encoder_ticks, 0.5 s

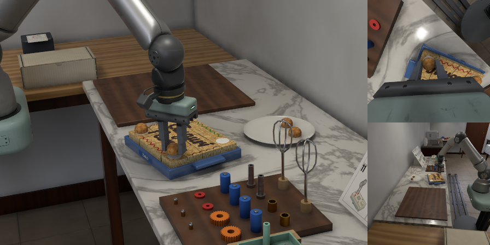R joints 28 40 -22 97 22 48 -103, 438 -372 864, 3 3 -100, -67 74 1, 33. Torso joints 488. Base. Camera 112 -1574 1441, 26 89 -38, 95 -30 -5
2371,2502,1801,3151,2302,2590,877,33,488,0,0,2048

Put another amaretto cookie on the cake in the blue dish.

2374,2509,1805,3153,2305,2580,874,32,488,0,0,2048
